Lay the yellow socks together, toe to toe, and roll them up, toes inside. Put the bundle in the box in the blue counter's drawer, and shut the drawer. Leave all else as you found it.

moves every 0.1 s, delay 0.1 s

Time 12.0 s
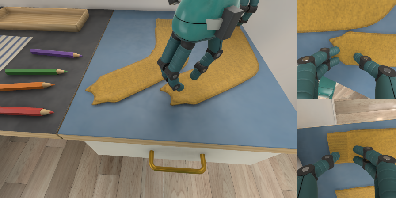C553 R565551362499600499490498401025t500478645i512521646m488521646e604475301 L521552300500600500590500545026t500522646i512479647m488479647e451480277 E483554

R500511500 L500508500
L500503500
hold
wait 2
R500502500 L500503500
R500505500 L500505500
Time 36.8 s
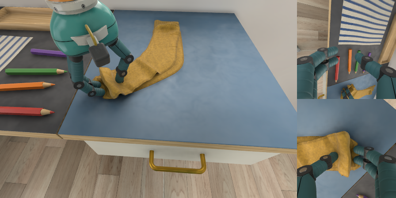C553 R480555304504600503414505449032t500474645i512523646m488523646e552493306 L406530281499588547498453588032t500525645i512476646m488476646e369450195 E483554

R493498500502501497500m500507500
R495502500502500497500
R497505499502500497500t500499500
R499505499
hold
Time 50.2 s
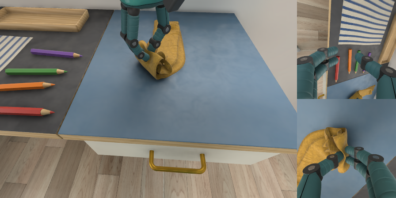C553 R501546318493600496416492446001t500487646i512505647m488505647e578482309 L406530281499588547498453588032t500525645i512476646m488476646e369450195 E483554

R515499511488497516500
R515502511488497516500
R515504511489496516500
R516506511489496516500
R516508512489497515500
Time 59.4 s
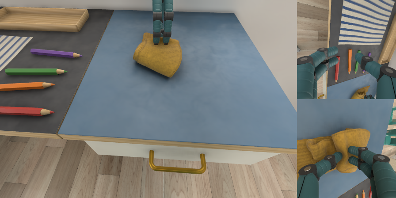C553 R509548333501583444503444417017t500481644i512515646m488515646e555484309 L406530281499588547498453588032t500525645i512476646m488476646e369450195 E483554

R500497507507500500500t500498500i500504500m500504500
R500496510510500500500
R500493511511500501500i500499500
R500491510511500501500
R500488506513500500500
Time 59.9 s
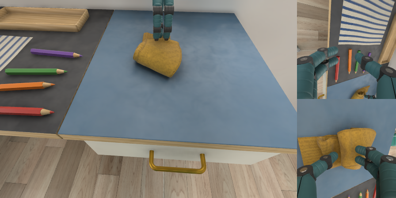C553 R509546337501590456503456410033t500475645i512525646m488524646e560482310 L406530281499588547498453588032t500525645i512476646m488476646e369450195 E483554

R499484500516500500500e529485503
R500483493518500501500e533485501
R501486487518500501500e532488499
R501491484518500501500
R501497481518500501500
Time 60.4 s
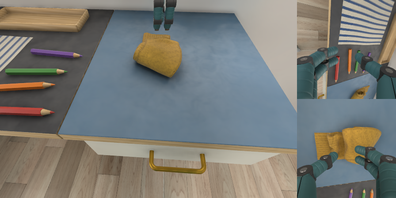C553 R509539337500599485503485401032t500475645i512524646m488524646e575475311 L406530281499588547498453588032t500525645i512476646m488476646e369450195 E483554

R500498480519500501500
R500499479518500501500
R500499482516500501500
R500500485513500501500
R500500491508500500500
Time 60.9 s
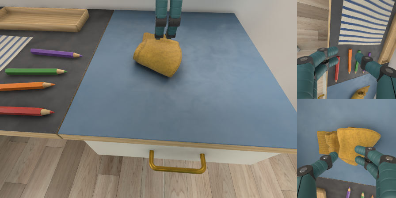C553 R509538328499598519502519402032t500475645i512524646m488524646e584474310 L406530281499588547498453588032t500525645i512476646m488476646e369450195 E483554

hold
R500500499500500500500
R500500500
hold
R499501499500503500500
R497504497501507500500
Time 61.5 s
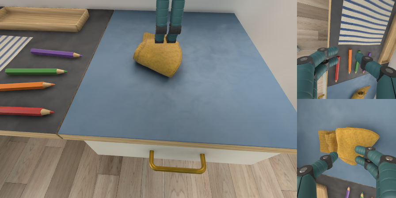C553 R510538325499597526502526403032t500475645i512524646m488524646e584474309 L406530281499588547498453588032t500525645i512476646m488476646e369450195 E483554

R495507495502512499500
R493509493502516499500
R493510492502517499500
R493510492502517499500
R493509492502518499500
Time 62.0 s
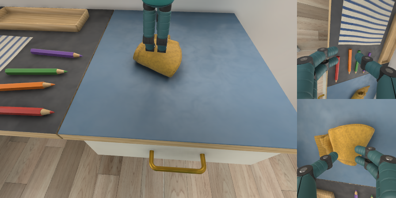C553 R507541323506596528481529406032t500475645i512524646m488524646e578478310 L406530281499588547498453588032t500525645i512476646m488476646e369450195 E483554

R492509492502518499500
R492510492502517499500
R493510492503517499500
R495512494502515500500
R497514497501511500500
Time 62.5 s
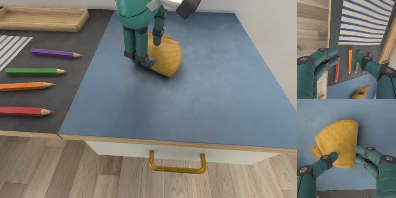C553 R503546318517594528452533419032t500475645i512524646m488524646e567485309 L406530281499588547498453588032t500525645i512476646m488476646e369450195 E483554

R500516501501506500500
R502516503
R502512502
R501506501
hold
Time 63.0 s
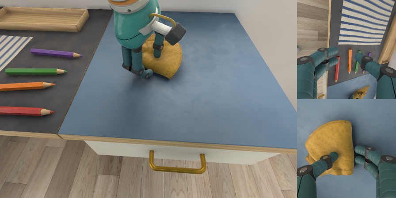C553 R503554318520594528443534425032t500475645i512524646m488524646e565490308 L406530281499588547498453588032t500525645i512476646m488476646e369450195 E483554

hold
Rt500500501
Rt500504500i500496500m500496500
R501501501
Rt500505500m500496500
R501502501t500504500i500496500m500495500
R501502501t500504500i500496500
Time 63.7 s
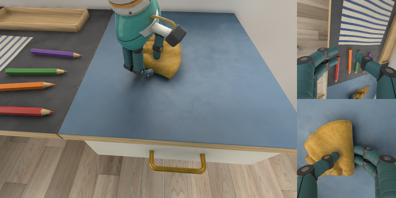C553 R503554319520594528444534425026t500478645i512521646m488521646e565490308 L406530281499588547498453588032t500525645i512476646m488476646e369450195 E483554

R501502501t500505500m500495500
R501502501t500505500i500496500m500495500
R501503501t500505500i500496500m500495500
R501503501t500501500i500496500m500495500
R501503501i500496500m500495500
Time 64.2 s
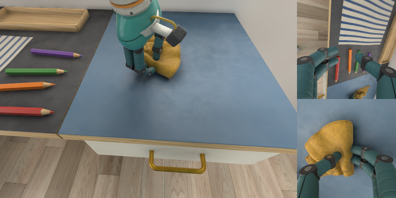C553 R504555319520594528444534425017t500481646i512516646m488515647e566490308 L406530281499588547498453588032t500525645i512476646m488476646e369450195 E483554

R501504501i500496501m500495500
R502504502i500496501m500494500
R502503497499500500500i500495500m500494500
R500500484497500501500i500494500m500494500
R498497470496500502500i500493499m500493499
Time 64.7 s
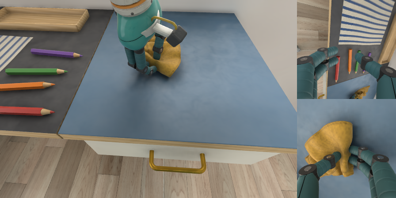C553 R504555319520594528444535425013t500481646i512512647m488510647e566490308 L406530281499588547498453588032t500525645i512476646m488476646e369450195 E483554

R497494457495500504500t500502499i500494499m500493499
R496490452494500505500i500493499m500493499e498496501
R496484454492499505500e498490504
R497478470490497506500i500494499e506489504
R501474497486494507500t500507498i500496498m500495497e522487504
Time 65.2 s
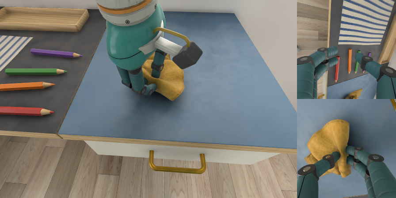C553 R502550298513597520442523422008t500479646i512505647m488503648e565490308 L406530281499588547498453588032t500525645i512476646m488476646e369450195 E483554

R503473520484491508500t500513496i500493496m500491495
R504479528484488509500t500518493i500489494m500487493
R503487528485486508500
R503491528485485507500
R503494528486484506500
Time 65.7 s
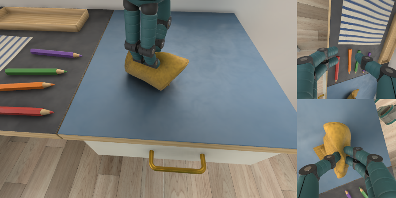C553 R503539304498600494457493410003t500482645i512503646m488502647e578483309 L406530281499588547498453588032t500525645i512476646m488476646e369450195 E483554

R503498529486484505500
R503503531487483504500
R502508532488482502500
R502512532488483501500
R502515532489485501500
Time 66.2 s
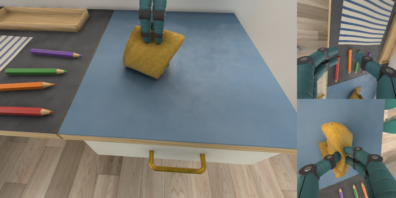C553 R504538320496594467487466407003t500482645i512503646m488502647e575482309 L406530281499588547498453588032t500525645i512476646m488476646e369450195 E483554

R503516531491486501500
R503517527493488500500
R502516523495491500500
R502514518496493499500
R502508510
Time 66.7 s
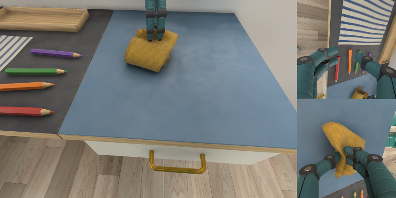C553 R506546334504587450509450414002t500483645i512503646m488502647e553483309 L406530281499588547498453588032t500525645i512476646m488476646e369450195 E483554

R501503504
R501501502501500500500
hold
hold
R500500499t500508497i500498498m500496497
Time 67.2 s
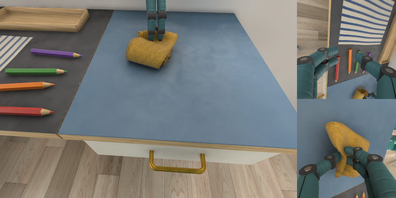C553 R506549337506586449511449415002t500483645i512503646m488502647e546482308 L406530281499588547498453588032t500525645i512476646m488476646e369450195 E483554

R501499497t500490501i500520502m500519502
Rt500473501i500535502m500537501
R500498499t500468501i500539501m500542500
R499498501501500500500i500531499m500532499
R499498504503500501500i500518498m500518498
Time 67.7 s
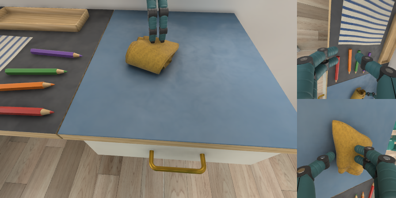C553 R506548336506586449511449415051t500462646i512530649m488530649e548483309 L406530281499588547498453588032t500525645i512476646m488476646e369450195 E483554

R499497507506500501500t500496499
R499496510509500501500m500503499
R499494510511500502500
R499492509511500502500
R500489505513500502500
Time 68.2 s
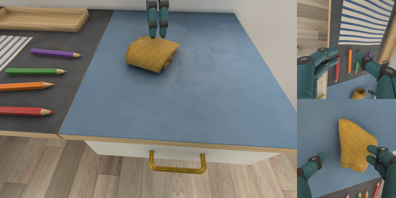C553 R506546340505592461512461409080t500451645i512548647m488548647e554481310 L406530281499588547498453588032t500525645i512476646m488476646e369450195 E483554

R500484500515500502500e532489504
R501484494517500502500e535488503
R501486489517500502500
R502492484517500503500
R502495482517500503500
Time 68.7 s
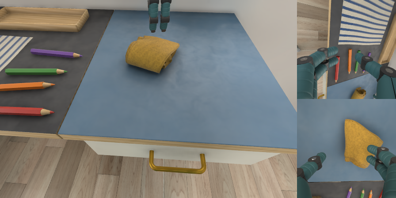C553 R506539340502599489513489401080t500450645i512548647m488548646e570476312 L406530281499588547498453588032t500525645i512476646m488476646e369450195 E483554

R503498479517500502500
R503498479516500502500
R502499482514500503500
R501500486511500502500
R501499491506500501500
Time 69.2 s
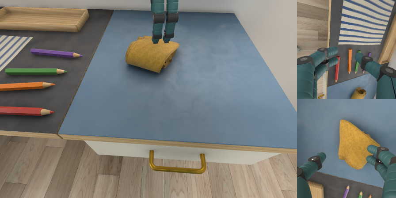C553 R507537331497598520512520403080t500450645i512548647m488548646e582476310 L406530281499588547498453588032t500525645i512476646m488476646e369450195 E483554

hold
R500500500500500500500
hold
hold
B495501503
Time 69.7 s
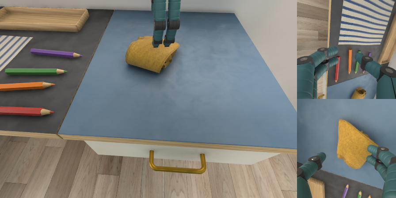C553 R507537329496597526512526404080t500450645i512548647m488548646e584476309 L406530281499588547498453588032t500525645i512476646m488476646e369450195 E483554

B484502510
B470503519
B457505527
R501498496 B447506532
B441506536
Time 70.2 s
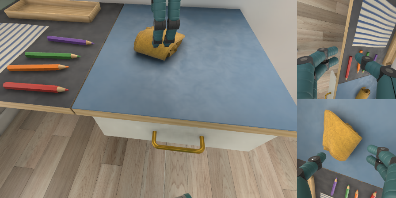C553 R507537329496597525512526404080t500450645i512548647m488548646e584476311 L406530281499588547498453588032t500525645i512476646m488476646e368450200 E483554

B439506538
B442505537
B447505534
B456505528
B467504521
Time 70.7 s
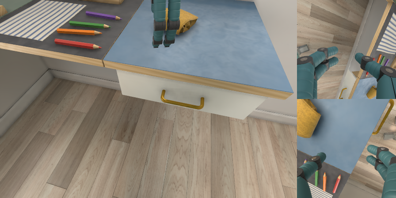C553 R507537329496597526512526404080t500450645i512548647m488548646e584476311 L406530281499588547498453588032t500525645i512476646m488476646e368450200 E483554

B481502512
hold
hold
hold
hold
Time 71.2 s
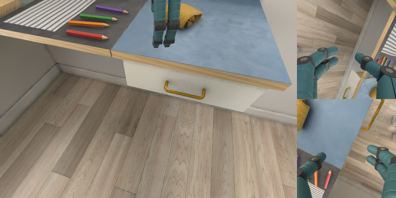C553 R507537329496597526512526404080t500450645i512548647m488548646e584476309 L406530281499588547498453588032t500525645i512476646m488476646e369450195 E483554

hold
hold
hold
R501500504500501500500t500498500i500502500m500502500 L512505503501501500500t500499500i500501500m500501500
R503500508500503500500t500490500i500510500m500510500 L526509505502502500500t500497500i500502500m500502500
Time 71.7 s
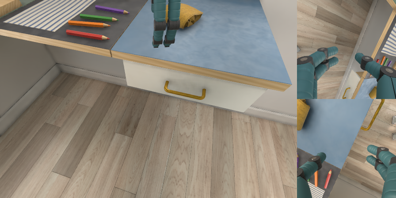C553 R507537329496597526512526404080t500450645i512548647m488548646e584476309 L406530281499588547498453588032t500525645i512476646m488476646e369450195 E483554

R505500512499504500500t500485501i500519500m500519500 L538514507502503500500t500500501i500500501m500499500
R506500515499505500500t500483501i500521500 L545516509503504500500t500496499i500503499m500503499
R507500518499506500500m500515500 L548517510503504499500t500501500i500501500m500499500
R508500520499506500500t500491500 L548517510503504499500e509542537
R509500521499507500500t500493499m500504500 L548517510504504500500m500499501e514542538
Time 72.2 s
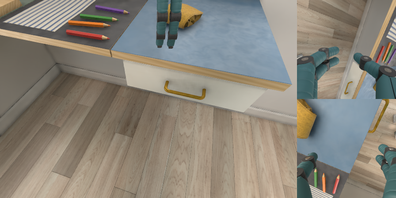C553 R510537337498597524503524403121t500432646i512571647m488569647e584475309 L429538286503586551503449586028t500523645i512478646m488478646e369468209 E483554

R509501521499507500500t500496499 L548517510504504500500t500501500i500499500e519543536
R509500522499507500500t500499500 L548517510503504500500e523542534
R509501521499507500500t500501500 L548518509503504500500e527540532
R508501521499507500500 L548517510504504500500e530538530
R508500521499507500500 L546517509504504499500e531534527
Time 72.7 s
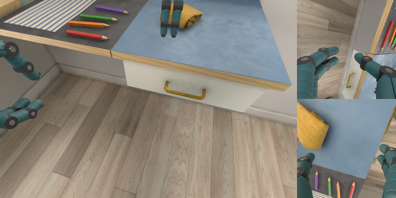C553 R516538348502598522490522403126t500428646i512571647m488571647e584475309 L455547291507582556508443582031t500524645i512477646m488477647e380490228 E483554

R507500518500506500500 L540515508503504499500e528527522
R506500515500505500500 L533512507502503500500e525521517
R505499513500504500500 L531509506502502500500e521497530
R505501512499504500500 L529510505502502499500e520463552
R505501512499504500500 L525509506502502499500e525443563
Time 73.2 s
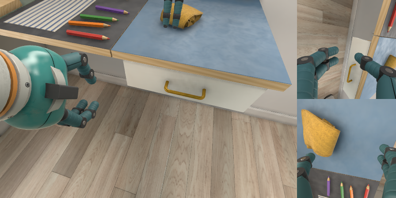C553 R519537357504598520481521404126t500428646i512571647m488571647e583474310 L476554295511579560512439578031t500524645i512477646m488477647e395501242 E483554

R505501512500504500500 L521510506501501500500e534445557
R505500512500504500500 L523510506501501500500e542457546
R506499515500505500500 L532512508502502500500e551471539
R508500519499506500500 L542515509502504500500e556488530
R509501521499507500500 L547517510503504500500e554503520
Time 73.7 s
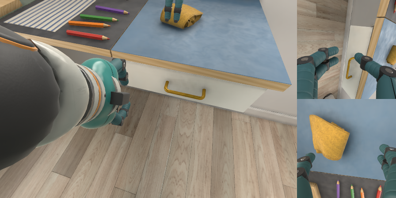C553 R522538364505598519472519406126t500428646i512571647m488571647e580474310 L492560298514577563515436575031t500524645i512477646m488477647e415478270 E483554

R508499521500507500500 L548516511503504500500e550510512
R507500517499506500500 L548517510503504500500e547514507
R506501515499505500500 L546517509503504499500e544515502
R505500513500504500500 L539514507503503499500e536514499
R503499509 L530510506502502500500e527510498
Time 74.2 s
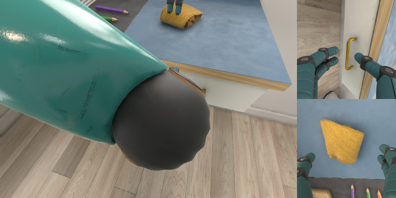C553 R526538374507599516462517409126t500428646i512571647m488571647e575474311 L517569303519573566520431570031t500524645i512477646m488477647e443483276 E483554

R501501504500501500500 L517506503
hold
R500499500 L500500500500501499500
hold
hold
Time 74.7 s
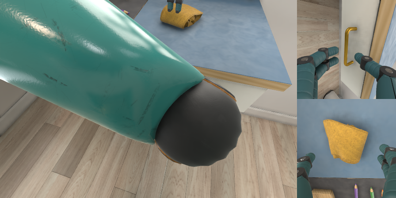C553 R527538375507598516460517410126t500428646i512571647m488571647e573474312 L524571304521572566521431569031t500524645i512477646m488477647e450485275 E483554

R503507503497500501500t500502500i500497500m500498500 L501507505e505501500
R505514505494500503500t500504501i500497501m500497501 L503514511e510504499
R504520506492500504500t500502500i500498500m500498500 L504518514e512507497
R504522506493500503500t500505501i500497501m500497501 L504518514e511508496
R502523503t500499500i500501500m500501500 L503515513e509508496
